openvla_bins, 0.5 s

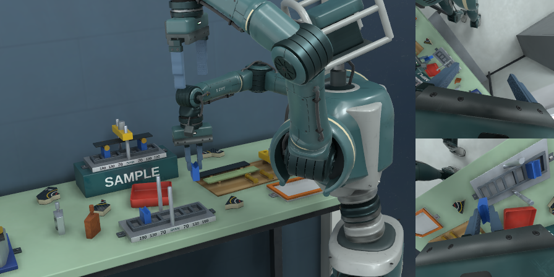R -39 78 1739, 6 95 32, -98 12 -15, 20. L -33 -129 1219, 6 95 32, -36 32 -88, 110. Base. Camera 1688, -6 -95 -32

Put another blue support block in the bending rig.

111 187 129 124 84 112 0 128 128 128 128 128 128 255 128 128 128
